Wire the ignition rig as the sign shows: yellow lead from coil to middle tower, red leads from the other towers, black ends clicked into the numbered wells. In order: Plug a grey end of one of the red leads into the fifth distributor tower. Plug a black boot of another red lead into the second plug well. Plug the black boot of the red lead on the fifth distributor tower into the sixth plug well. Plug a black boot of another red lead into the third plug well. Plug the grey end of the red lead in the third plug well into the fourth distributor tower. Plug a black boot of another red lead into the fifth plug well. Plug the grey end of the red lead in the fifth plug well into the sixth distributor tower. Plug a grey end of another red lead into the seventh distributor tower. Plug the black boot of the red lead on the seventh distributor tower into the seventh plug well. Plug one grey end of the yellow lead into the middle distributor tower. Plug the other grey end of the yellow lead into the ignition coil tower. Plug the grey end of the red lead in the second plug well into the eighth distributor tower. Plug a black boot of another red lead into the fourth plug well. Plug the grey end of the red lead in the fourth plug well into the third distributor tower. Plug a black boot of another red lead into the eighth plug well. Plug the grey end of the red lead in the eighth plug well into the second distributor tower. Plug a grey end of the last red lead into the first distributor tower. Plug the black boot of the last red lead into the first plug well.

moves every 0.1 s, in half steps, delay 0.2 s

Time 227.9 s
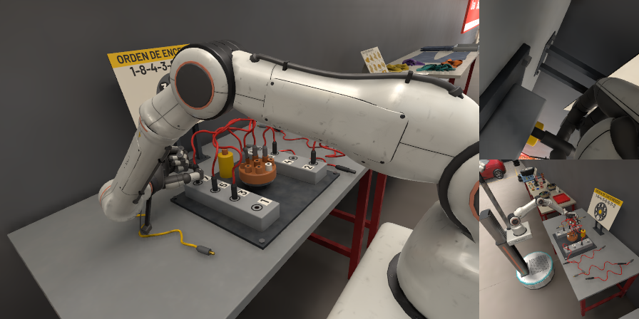C525 R461599451586512549451495587000t525551653i526581655m509564589r486561580l469560572e490516355

hold
hold
Rt505523489i505477486
R502498499t502511496i502489495
Rt500499500i501500500
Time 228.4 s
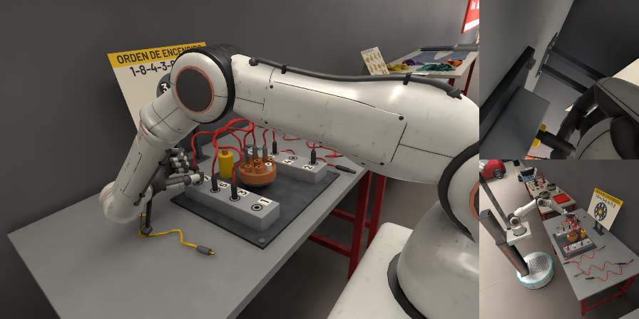C525 R461600451586513549451495587000t525551653i526581655m509564589r486561580l469560572e490517355

R502498499498500501500i500501500
R502494499495500510500t500499499i500501499
R502490499490500519500t500499499i500501499
R500488500488498523500t500498499i500502499
R500488500487498524500t500498500
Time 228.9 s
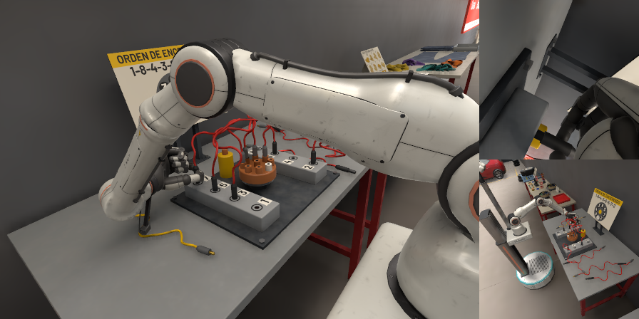C525 R461600450585520549451496587005t525548653i526584656m509564589r486561580l469560572e491512355

R500488500487500524500t500498500
R500488500488500523500t500499500
R500494500492500515500i500502501m500499503r500499502l500499502
Rt500500501i499502501m500498507r500497504l501497504
Ri499502501m500498510r500496505l500499503
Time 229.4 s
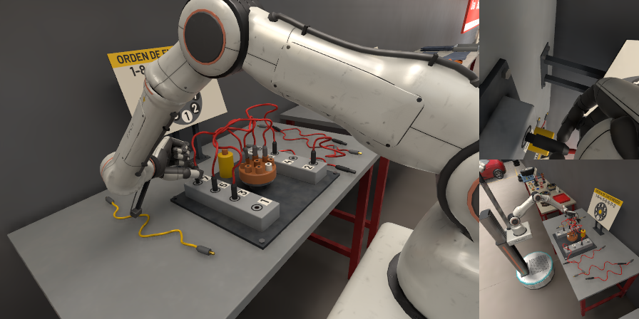C525 R460599450578541546451495587008t525546653i526586655m509564590r486561580l469559573e496500354

R503498500t500500502m500499510r500498508l501498507
Rt500503501i500498500m500500510r500499510l501498509
Rt500505501i501496501
Rt500500501
Rt500498500i500495500
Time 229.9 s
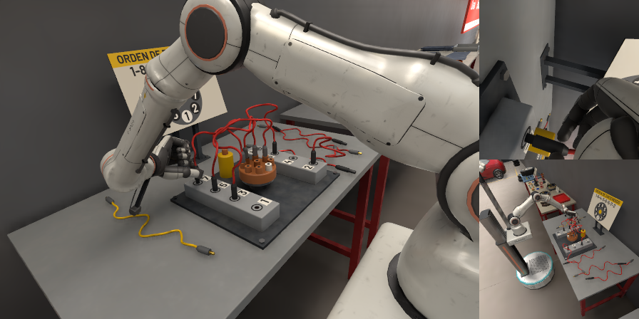C525 R460599450578542546451496587005t525548655i525586657m509562605r486557593l470555584e496500354

Ri500494500
hold
Rt501506498i501495497m500500499
Rt502518492i503486491m500500496r500500497l500501497
Rt503528486i505478484m500499495r500500496l501500496
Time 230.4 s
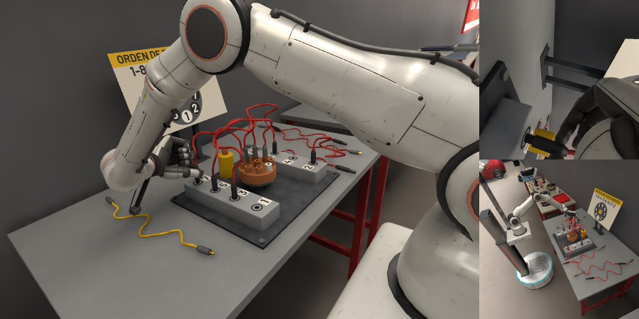C525 R460599451578542546451496587004t525546655i526581657m509562605r486557593l470555584e496500354

Rt503529485i505475483m500500495r500500496l501501496
Rt504529485i506474483m500500495r500500496l501501496
Rm500500496r500500496
Rm500500496r500501496l501501497
Ri506474483m500500496r500501496l500501497
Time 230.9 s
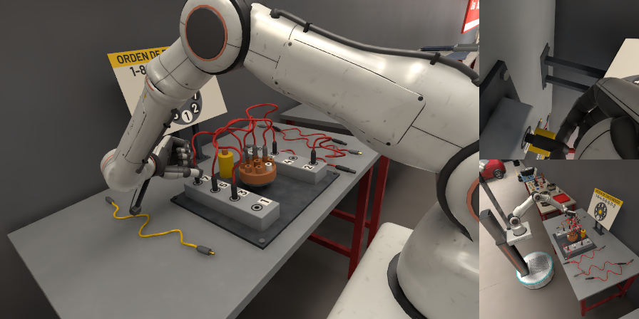C525 R460599451578542546451496587000t524550654i526580656m509562598r486557587l470557578e496500354

Rm500500496r500501496l500501497
Rm500500496r499501496l500501497
R502502499m500501496r499501497l500501497
R502508499
R503512497m500502498r500502498
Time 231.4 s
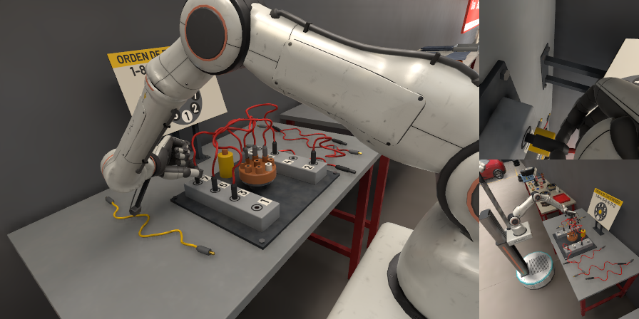C525 R460599451578542546451495587000t524550654i526580656m509562591r486559581l470559574e496500354

R504514499
R504514499
R506518498
R507522496
R507524496
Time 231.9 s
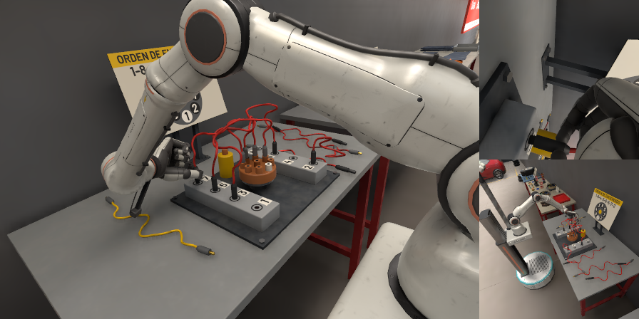C525 R460600451578542546451495587001t523550653i526581656m509564589r486560580l469559573e495502355

R507528496
R509524498
R510524497
R510528497
R513532497
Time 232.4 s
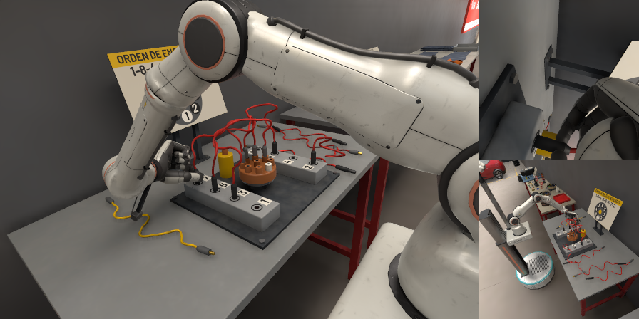C525 R460603450578542547451494587001t523550653i526581656m509564589r486560580l469559573e495503355

R513536497
R513538497
R515540496
R501500502500500500500
hold
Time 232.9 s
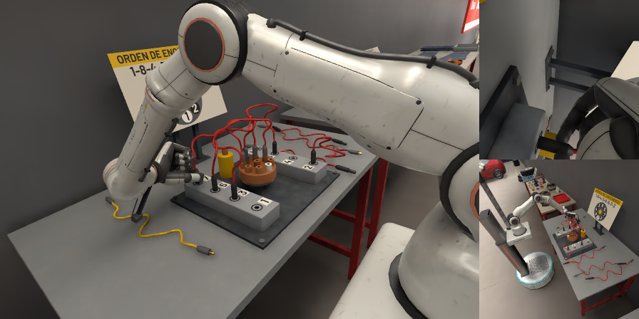C525 R460604450577542547451493587000t518551652i526581656m509564589r486560580l469559573e495504355

hold
hold
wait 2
R503500500t507522490i505478487
R504500499t503509497i502491496
Rt500499500i500499500
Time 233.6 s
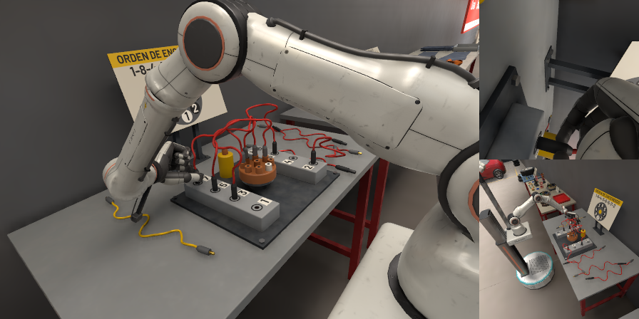C525 R460603450577542547451493587001t520550653i526581656m509564589r486560580l469559573e495503355

Rt500499500i500501500
Rt500499499i499501499
Rt501499499i500502499
R502498499t501495500i499505499m500499502r500499501l500499501
R496496495t503490503i499511500m500499507r500500505l500499502
R487492490t504492502m500499508r500498505l501497508
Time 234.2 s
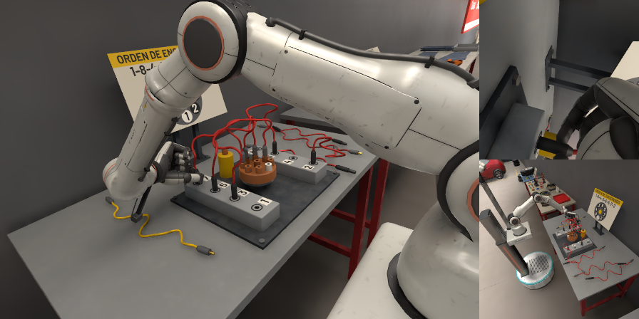C525 R460604450578542547451494587007t520546653i525584656m509564590r486560580l469559573e495503355

R480490486t503497501i499505501m500500509r500498510l501498505
R473488484m499500508
R473488484t501502500i500499500m499499507r500499506l500500502
R484492490t501501500m500500503r500500503
R496496495m500500502r500500502l500500502
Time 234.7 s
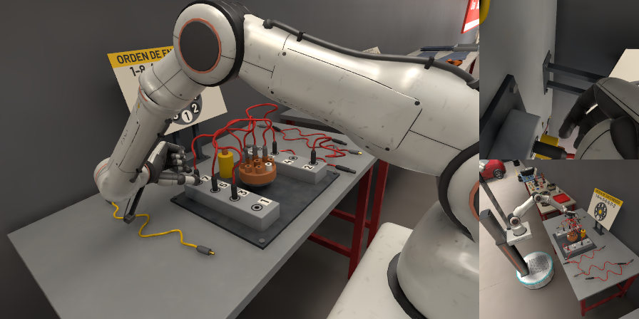C525 R454602447578542547451494587017t523540654i524593657m509563602r486557591l469556579e493504352

Rm500500502l501500502
Rr500500501l501500502
R500496497l500500503
R484482485503498500500l500500502
R468470472507492499500l500500502
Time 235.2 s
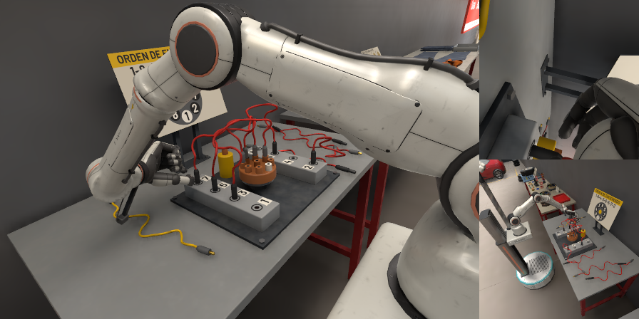C525 R453601446578542547451494587016t524541655i524593657m509562605r486557594l470556583e492504352

R471472462516476497500
R482480457522462495500
R491486455520452499500
R492488457513450502500
R496490459504450507500
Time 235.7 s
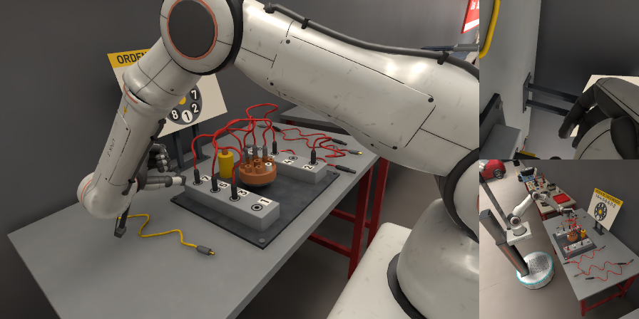C525 R444594436558532575426482565016t524541655i524593657m509562605r486557594l470556585e493495343

R500490460495450512500
R502488462486452514500
R502486462482452516500
R503486463476456518500
R503488466471460519500
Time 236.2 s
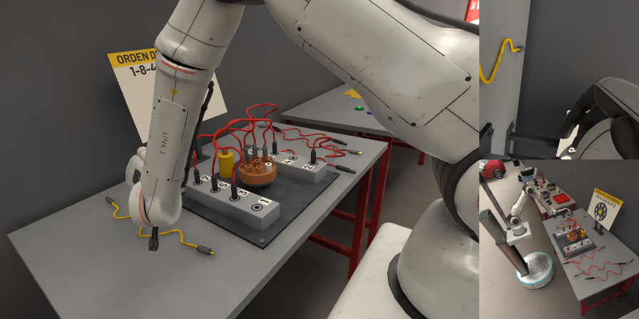C525 R441591426518541589408476530016t524541655i524593657m509562605r486557594l470556585e506477341

R501486467470462517500
R501488467470462515500
R498488467471464512500
R500488469471468509500
R500488469471468506500
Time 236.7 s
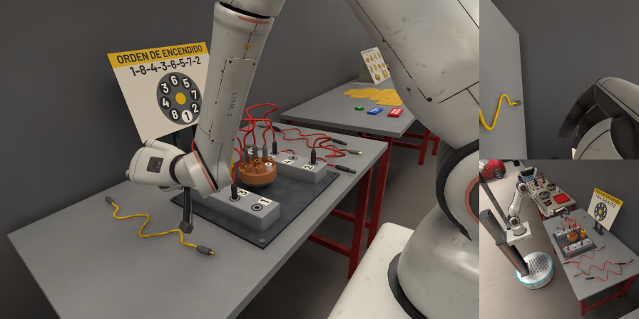C525 R438590415480562576406467502016t524541655i524593657m509562605r486557594l470556585e523465343

R500490469474468504500
R501492470476468502500
R501492470474468501500
R501492470476466499500
R501494470476466497500
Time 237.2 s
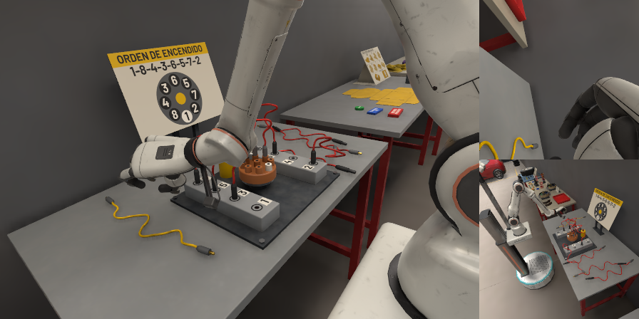C525 R436589404460577550409463482016t524541655i524593657m509562605r486557594l470556585e533461345

R505498469475464492500
R507500468474462491500
R509502471473460486500
R515506474473458481500
R520510480476458475500
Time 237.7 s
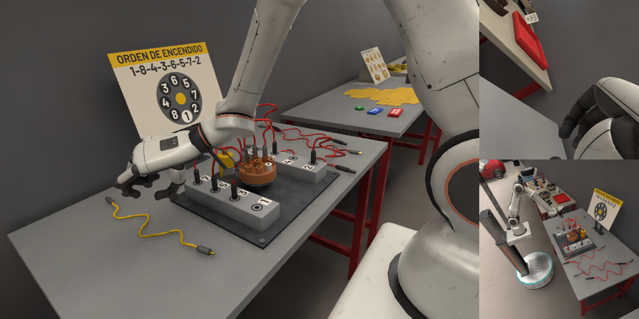C525 R437589393455588516416464459016t524541655i524593657m509562605r486557594l470556585e535463351

R521512485481460471500
R521512490486462465500
R520514493490462461500
R520514496495464460500
R523516499499466459500
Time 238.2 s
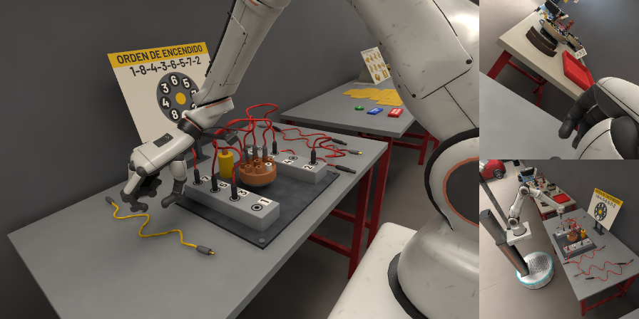C525 R444594387482598489428479434016t524541655i524593657m509562605r486557594l470556585e528471359

R525518502501468457500
R534526506498472457500
R554544514489478459500
R571562521480484464500
R561574516482492476500
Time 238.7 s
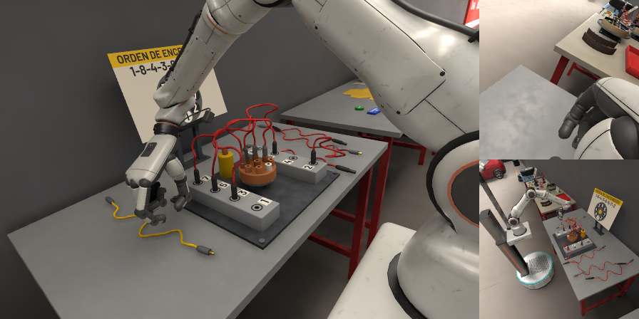C525 R456601388525596486446501416016t524541655i524593657m509562605r486557594l470556585e516485365

R538572505491498489500
R521556498497500497500
R512538495
R506518498
hold
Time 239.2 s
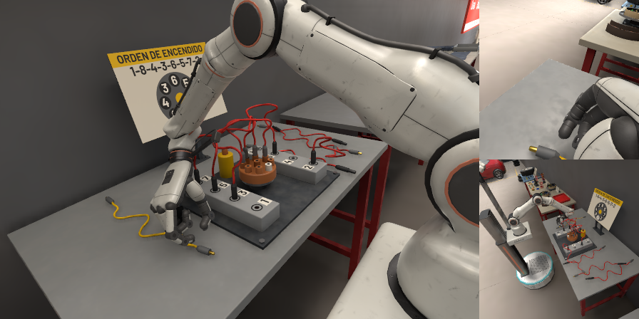C525 R466618389536590478449500414016t524541655i524593657m509562605r486557594l470556585e512499373

hold
hold
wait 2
R499500498
hold
R500498497
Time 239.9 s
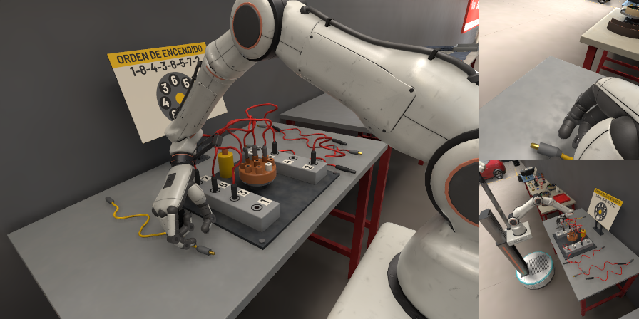C525 R466618389536591478449500414016t524541655i524593657m509562605r486557594l470556585e512499373

hold
hold
R499516490500494500500
R499532483500488500500
R503534482500490500500
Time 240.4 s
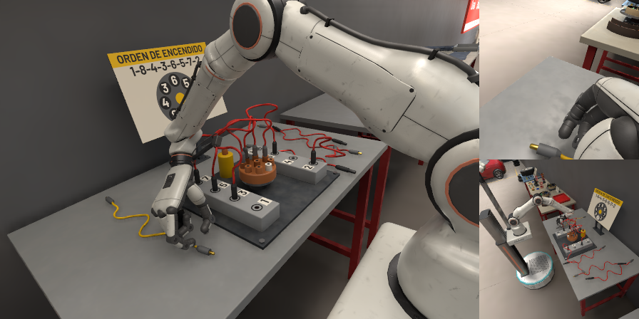C525 R466620388536591479450500413016t524541655i524593657m509562605r486557594l470556585e511500373

R508526491
R510518497
R507512499
R504504499
hold
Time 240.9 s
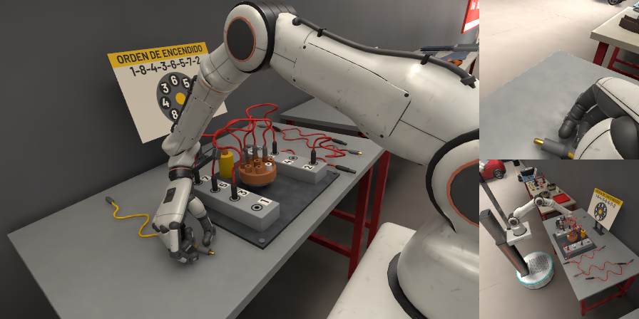C525 R467627386537591481454500411015t524541654i525593656m509562605r486557594l470556585e509504373

hold
Rt500504501i500496501
R503500497
Ri500495500
Rt500503500i501495500
Ri501495500
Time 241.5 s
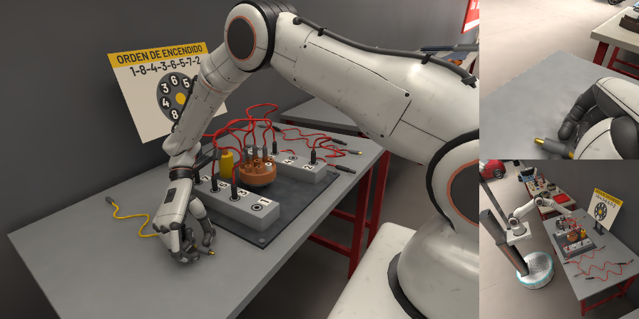C525 R467627386537591481454500411010t525544655i525589656m509562605r486557594l470556585e509503373

Ri500495500
Rt499503500i500495500
Rt499503500i500495500
Rt499503500i500495500
Rt500504498i501495497m500500499r500500499l501500499
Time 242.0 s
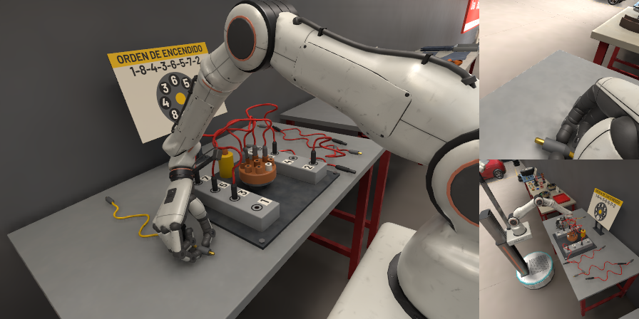C525 R467627386537591481454500411004t525547655i525583657m509562605r486557594l470556585e509503373

Rt501515492i503486491m500500496r500501496l501500497
Rt503525486i505477484m500500495r500500496l501500496
Rt503525487i505477485m500500495r500500496
Rt503521490i504479488m500500495r499500496l501501496
Rt502517493i503483491m500500496r499500496
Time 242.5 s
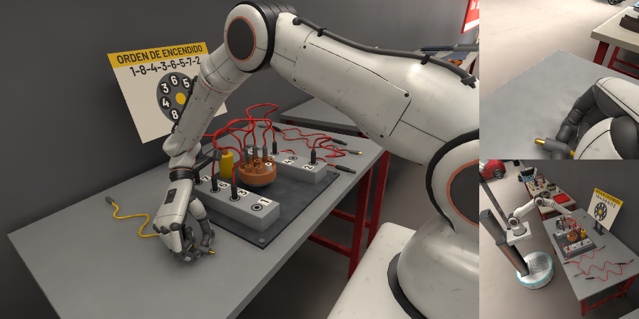C525 R467627385537591481454500411000t525550653i526580655m509562600r486557590l470556581e509503373

Rt502513495i502487494m500500496r500501496l501501497
Rt502511496i502488495m500500496r500501496l500501497
R502482499i502488494m500500496r500501496l500500497
R502454499501500502500m500500496r500501496l500501497
R498428491505502506500t501513494i502486492m500501496l500501497
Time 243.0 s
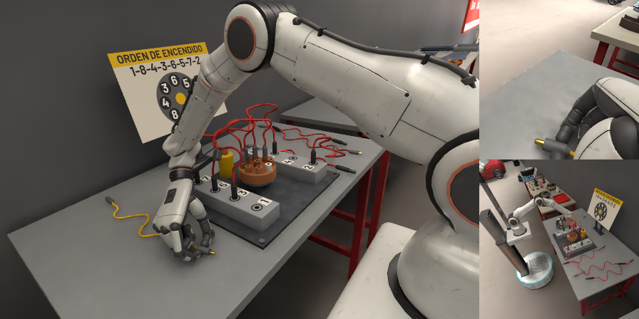C525 R467626385537591481454500411000t525550654i526581656m509562593r486558583l470558576e510502373

R498414479510504512500t501512495i502488493r499502498
R501410473517504517500t502513494i503486493m500502498r499502498l500501498
R517414477518504519500t502516493i503484491
R534422484517504520500t503519491i504481489r500502499
R548426491518504521500t504523488i505478486
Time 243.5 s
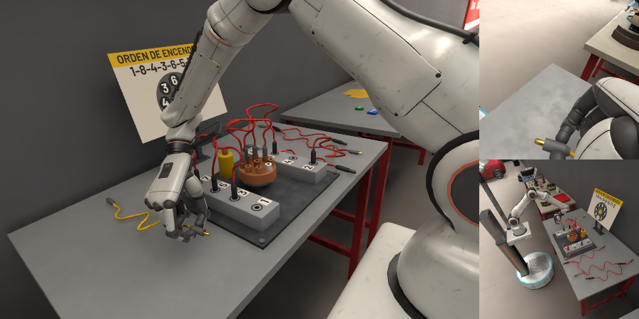C525 R468602381523597493451506413002t525550654i526581656m509564589r486560580l469559572e520477361

R565432500519504523500t504526486i505475484
R576440506519504523500t504527486i506474483
R587444516522504526500
R593446523525506529500
R599452534527508532500
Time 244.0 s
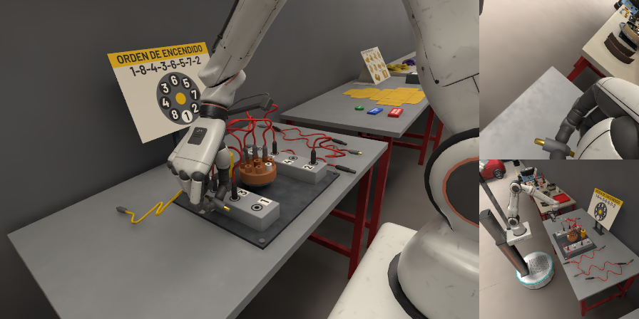C525 R486585384498599513445510417001t525550653i526580656m509564589r486561579l469559572e545456342

R598460545527510532500
R593470560528512534500
R583480574530514535500
R567494588527518535500
R550508599527520535500
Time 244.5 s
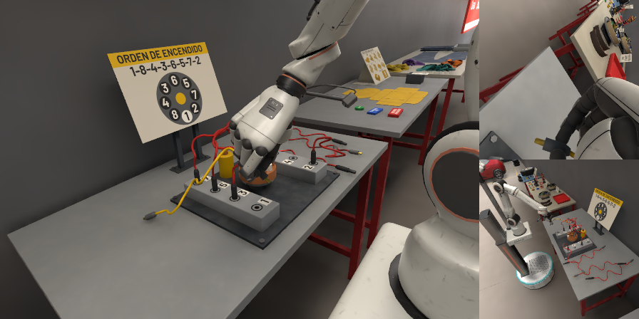C525 R510575401468586540432509427001t525550653i526580656m509564589r486561579l469559572e563449324

R532520606528522534500
R518526608530522532500
R505532608529522531500
R497536610527522532500
R487536608526518528500
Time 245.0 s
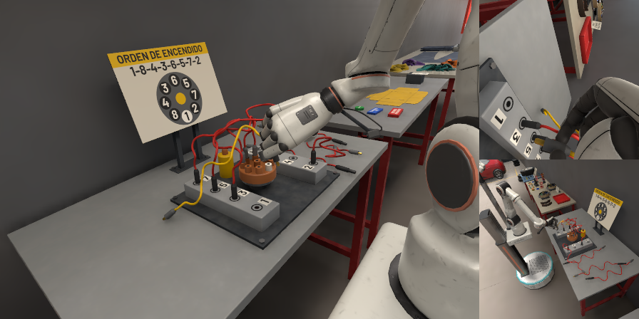C525 R515580429455562564419501442001t524550653i526580656m509564589r486561579l469559572e567454345

R476534607525516526500
R467528594518510519500
R462520576
R467510557
R474506538t504528485i506473483
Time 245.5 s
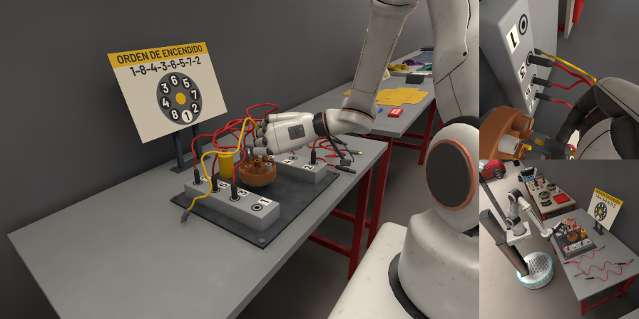C525 R508586456453542578413495451001t524550653i526580656m509564589r486561579l469559572e566468369

R484504521
hold
hold
Rt504526486i505475484r499500499
Rt503522489i504478487m500501498r499501498l500501499
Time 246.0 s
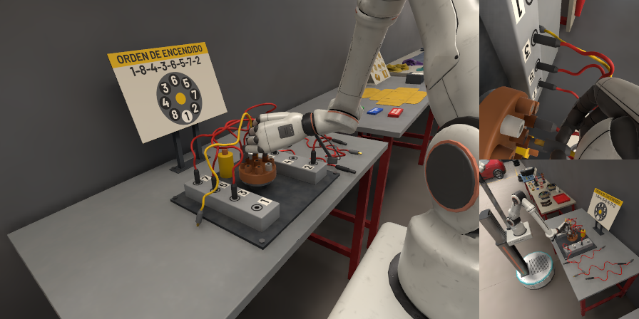C525 R505588462453542578413495451001t524550654i526580656m509564589r486561579l469559572e565471373

Rt503518492i504482490m500501497r499501497l500501498
Rt502514494i502486493
R499498498m500499500r500501500l501500500
Rt502514494i503486493r500500501
Rm500499502l501499502
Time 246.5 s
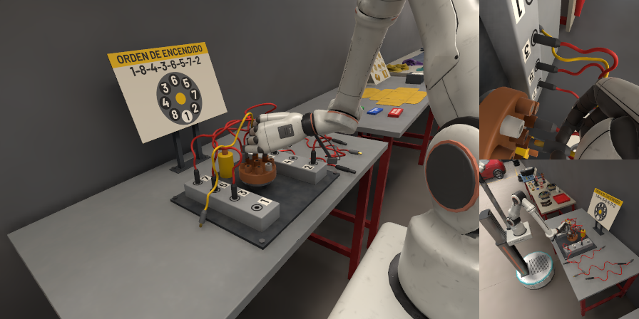C525 R504588462453542578413495451002t524550654i527581657m509564587r485562578l468560570e564471373

R500498497
Rr500500501
R500500497498500504500
R502506496495500510500
R505512496492500512500
R503512497
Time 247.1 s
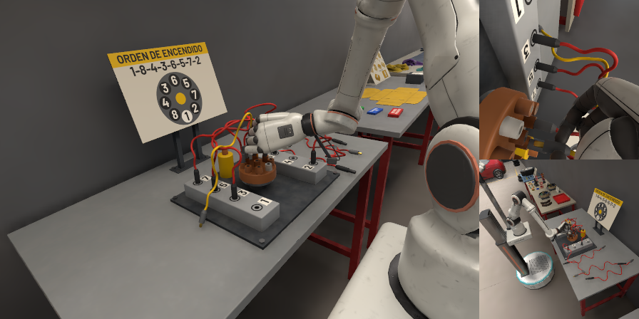C525 R504588461452542577413491451001t523550654i527581657m509564588r486562579l469560572e565473374

R502510499
R500510497
R500510497
hold
Ri502485492m500500501
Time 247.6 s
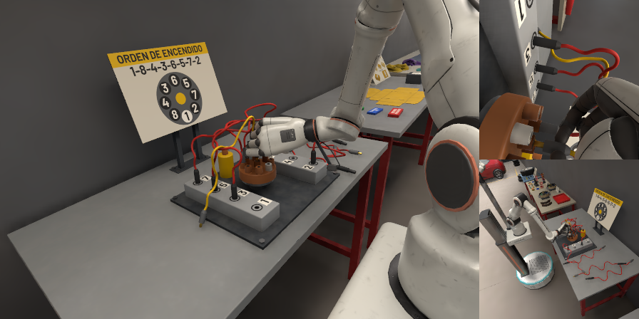C525 R505592461451542576414487451001t523550654i527581657m509564588r486562579l469560572e565476377

Rt503516493i502483491
Rt503514494i502486493
hold
R500504500
R500508500
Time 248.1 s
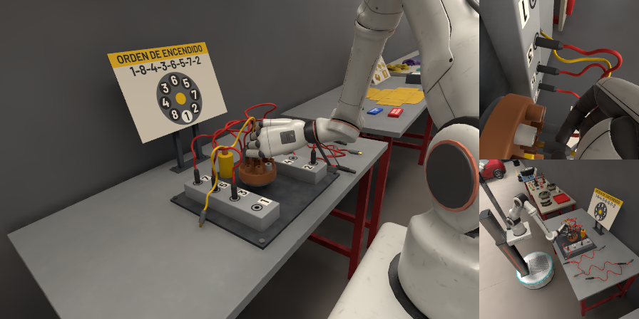C525 R505592461451542576414487451001t523550654i526581657m509564589r486562579l469560572e565476377

R500512497t503516493i503484491
R500514497t504519491i504481489
R499516498t505522489i505478487
R499516498t505524488i505476485
R499518498t506527486i506473483
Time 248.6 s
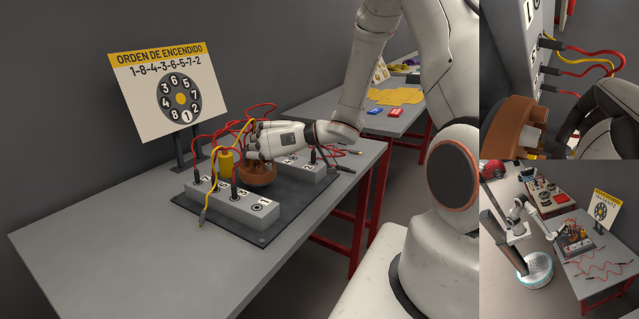C525 R505594461451542576414487451001t522550654i526581657m509564589r486562579l469560572e565477379

R499522498t507529485i506472482
R500524500
R500526500
R499524498t508528484
R497528500
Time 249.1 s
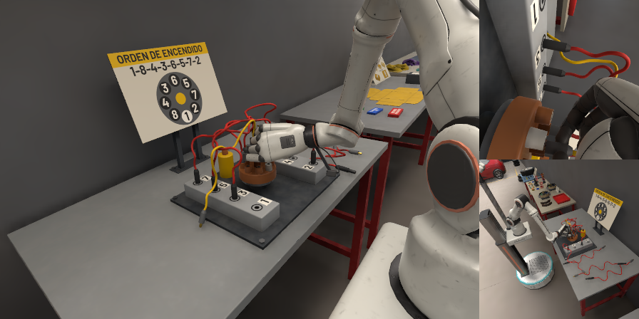C525 R505596461450542576414487451000t520551654i526580656m509564589r486562579l469560572e565478380

R497530500
R496532498
hold
hold
R498500501
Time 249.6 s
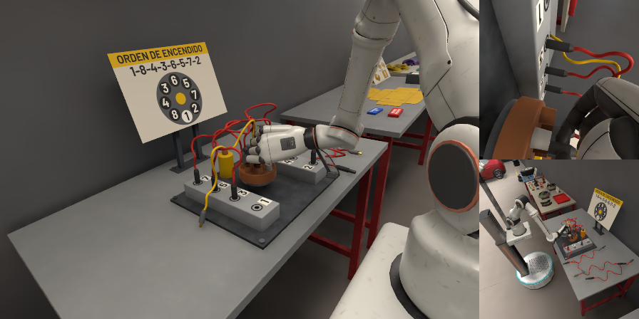C525 R505597461450542576414487451000t516552652i526580656m509564589r486562579l469560572e565479381

hold
R498504501
hold
hold
hold
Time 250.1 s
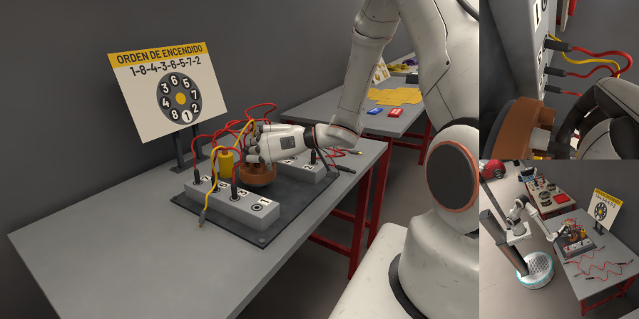C525 R505596461451542576414487451000t517551653i526580656m509564589r486562579l469560572e565479380

R500502497t506516493i503484491
R500500497t500502499i500498499
Rt500499500i499500500
Rt500498500i499501500
Rt501498500i500501500
Rt501498500i500502500
R502498496t503492501i499510499m500499505r500499502l500499502
